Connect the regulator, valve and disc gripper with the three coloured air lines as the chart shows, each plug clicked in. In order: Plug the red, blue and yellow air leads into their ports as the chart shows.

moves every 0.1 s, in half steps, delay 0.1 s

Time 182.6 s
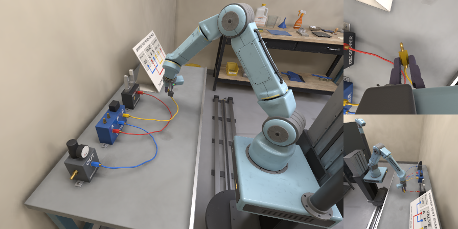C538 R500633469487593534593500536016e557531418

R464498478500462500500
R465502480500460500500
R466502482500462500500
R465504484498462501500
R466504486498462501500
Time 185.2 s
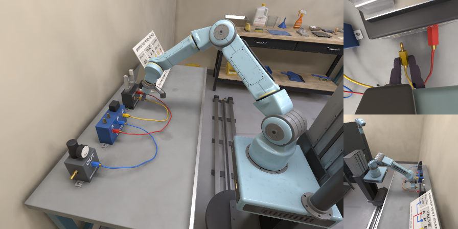C538 R467639454465593507519500598016e554549437

R481500503
R479502502
R477500503
R476500506
R478500505
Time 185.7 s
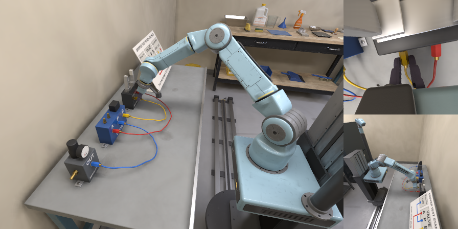C538 R462639454465594507519500598016e550552436

hold
R495500503
R504500500
hold
hold
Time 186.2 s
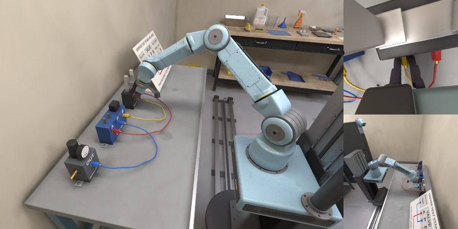C538 R461639454465593507519500598016e550553436

hold
hold
hold
R504500500500500500512
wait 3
R504492500
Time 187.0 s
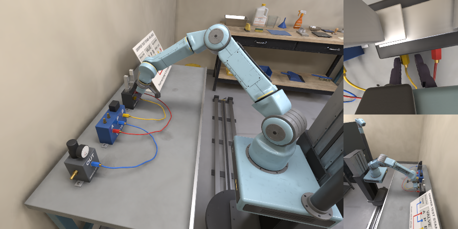C538 R461639454465593507518500598028e550553436

R510478497
R521458494
R538442492
R555430490e559442492
R564426490
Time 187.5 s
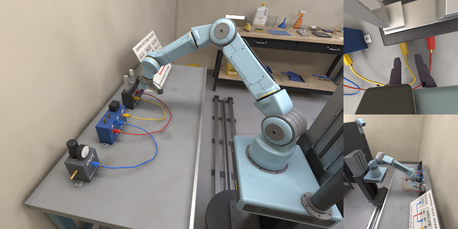C538 R466631453465593507519500598028e555546435

R567428490
R568430488499500498500
R561438487499500498540
R547450492499500498540
R531468495500500500540
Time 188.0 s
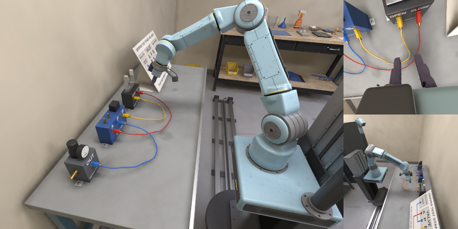C538 R484612450465593507519500598029e573530429

R516482496500498500533
R508490498
R504494500
hold
hold
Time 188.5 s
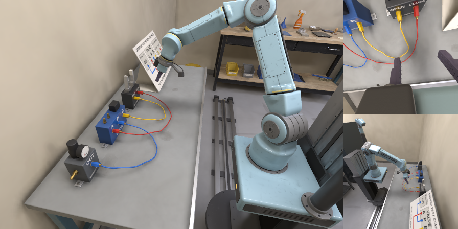C538 R488607449465593507518500598072e579526427

hold
hold
hold
hold
hold
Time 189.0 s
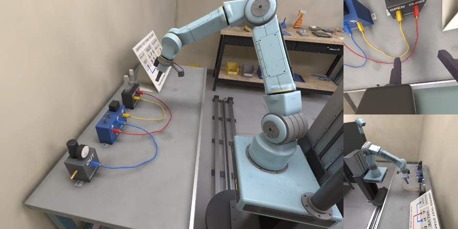C538 R488606449465593507518500598072e579526427

hold
hold
hold
hold
hold
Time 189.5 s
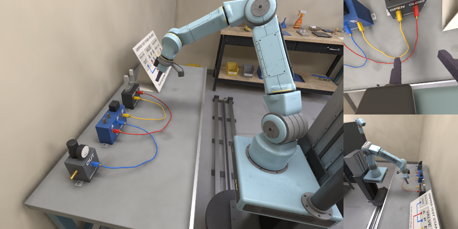C538 R488606449465593507518500598072e579526427

done
